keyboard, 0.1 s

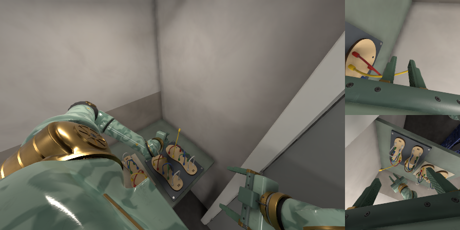R 175 402 136, -31 76 57, -37 46 -81, 100. L -36 546 462, 31 52 80, 25 -85 46, 26. Base. Head 46 39. Camera 708, 0 63 78, 100 0 0

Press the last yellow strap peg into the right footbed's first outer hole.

L> d3 r5 w3 i7 e5 j4
